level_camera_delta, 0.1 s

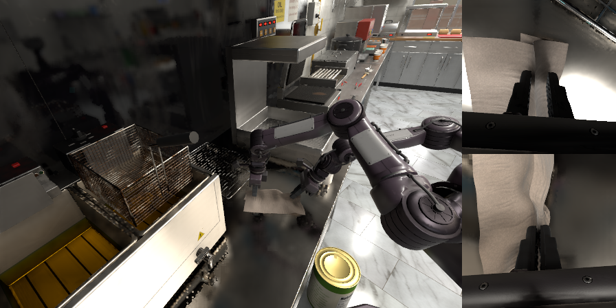R 219 689 691, -57 82 7, 20 5 98, 3. L 58 687 723, -7 100 2, 20 0 98, 17. Camera 720, -4 55 83, 100 7 0

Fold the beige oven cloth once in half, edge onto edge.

R500500500500500500502 L500502499
